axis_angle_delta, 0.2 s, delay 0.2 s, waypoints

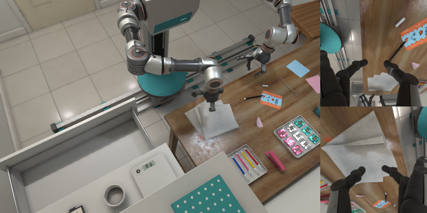R 672 -95 834, 7 9 -99, -94 35 -3, 39, tips 0 -29 144, 23 100 132, 0 28 147, -23 99 132. L 618 232 862, 6 -20 -98, 100 2 5, 38, tips 0 34 145, 23 -102 130, 0 -22 145, -23 -102 129. Base. Camera 1056 -612 1857, -43 24 -87, 48 88 1

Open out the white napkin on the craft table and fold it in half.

right position: 3.3 7.3 -2.6; rotation: 0.38 -0.82 0.42 0.6; gripper: 4.0; thumb: 0.0 -0.1 0.0; index: 0.0 0.4 -0.4; middle: 0.0 0.1 0.0; ring: 0.0 0.4 -0.4
left position: 0.0 -0.1 0.0; rotation: 0.54 0.84 -0.01 0.1; gripper: 4.1; thumb: 0.0 -0.4 0.0; index: 0.0 0.0 0.0; middle: 0.0 -0.7 0.1; ring: 0.0 -0.2 -0.1
base: 0.0 0.0 0.0
